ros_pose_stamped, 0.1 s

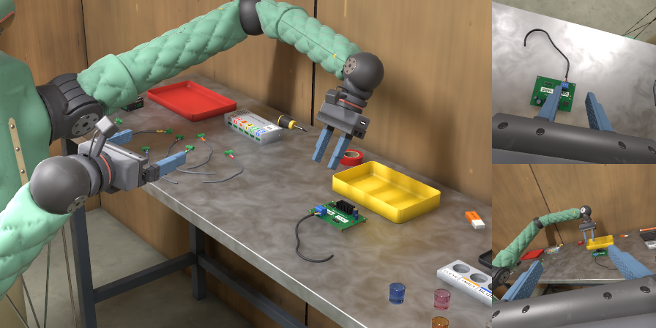R 714 13 322, -19 98 -7, 98 18 -10, 110. L 684 504 128, -6 -49 -87, -99 11 0, 41. Camera 1746 -749 888, -66 62 -43, 69 72 -1
right_pose: {position: {x: 0.7143, y: 0.0134, z: 0.3216}, orientation: {x: -0.492, y: -0.542, z: -0.407, w: 0.546}}
right_gripper: {position: 0.1100}
left_pose: {position: {x: 0.6837, y: 0.5042, z: 0.1283}, orientation: {x: 0.643, y: -0.721, z: 0.171, w: 0.191}}
left_gripper: {position: 0.0405}

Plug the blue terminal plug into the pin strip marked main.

right_pose: {position: {x: 0.7147, y: 0.0136, z: 0.3213}, orientation: {x: -0.491, y: -0.542, z: -0.408, w: 0.546}}
left_pose: {position: {x: 0.6832, y: 0.5045, z: 0.1310}, orientation: {x: 0.644, y: -0.721, z: 0.170, w: 0.192}}
